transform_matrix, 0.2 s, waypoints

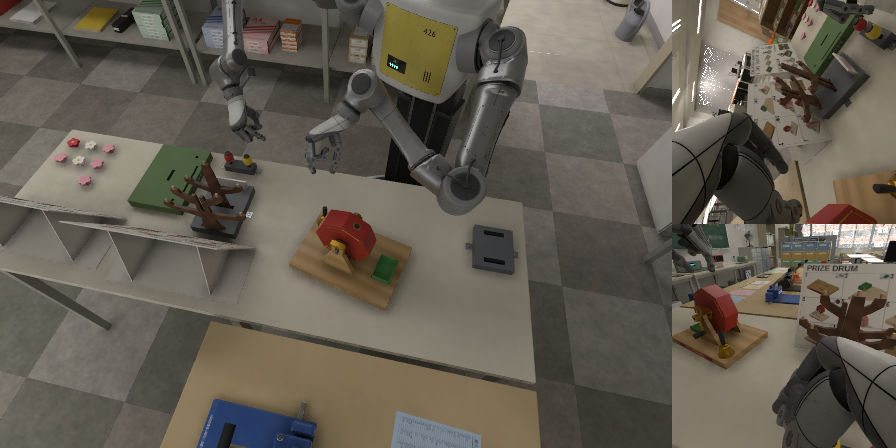R 472 -332 161, -25 52 -82, 91 42 -1, 0, tips 23 48 87, 19 52 134, 7 47 81, -11 43 72. L 546 -14 285, 43 32 -84, -64 77 -4, 20, tips 14 -25 134, 16 -76 135, 7 -47 79, -11 -43 71. Camera 1058 410 1039, -44 -32 -84, -60 80 0
right matrix: -0.341 0.907 -0.247 0.472 0.745 0.421 0.518 -0.332 0.574 -0.007 -0.819 0.161; gripper: 0.000; thumb: 0.023 0.048 0.087; index: 0.019 0.052 0.134; middle: 0.007 0.047 0.081; ring: -0.011 0.043 0.072
left matrix: -0.636 -0.640 0.431 0.546 -0.557 0.768 0.318 -0.014 -0.534 -0.038 -0.844 0.285; gripper: 0.020; thumb: 0.014 -0.025 0.134; index: 0.016 -0.076 0.135; middle: 0.007 -0.047 0.079; ring: -0.011 -0.043 0.071

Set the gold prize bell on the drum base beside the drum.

right matrix: -0.340 0.907 -0.247 0.472 0.745 0.421 0.518 -0.331 0.574 -0.008 -0.819 0.161; thumb: 0.022 0.047 0.087; index: 0.018 0.052 0.135; ring: -0.011 0.043 0.071
left matrix: -0.642 -0.636 0.429 0.549 -0.547 0.772 0.325 -0.012 -0.538 -0.027 -0.843 0.296; thumb: 0.015 -0.025 0.134; index: 0.017 -0.076 0.135
